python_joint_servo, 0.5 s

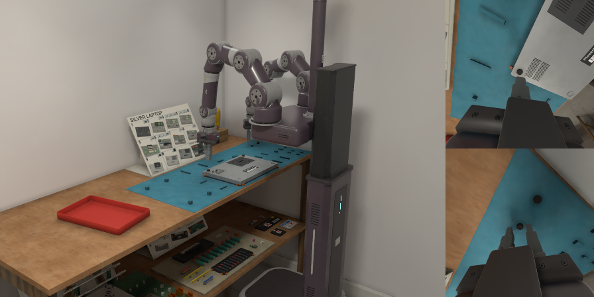R joints 23 57 42 45 0 37 23, 495 -372 34, -1 1 -100, -72 -70 1, 28. L joints -8 39 31 101 1 8 -69, 397 139 90, 1 0 -100, -97 -25 -1, 0. Torso joints 809. Base. Camera -928 1764 785, 58 -76 -30, -80 -61 0
right.servo_j([0.398, 1.001, 0.731, 0.777, 0.000, 0.644, 0.400])
right.gripper.move(0.028)
left.servo_j([-0.143, 0.672, 0.548, 1.767, 0.023, 0.142, -1.201])
left.gripper.move(0.000)
torso.move(0.809)
base.move(0.000, 0.000, 0.000)

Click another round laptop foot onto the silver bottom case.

right.servo_j([0.399, 1.067, 0.715, 0.741, 0.001, 0.628, 0.400])
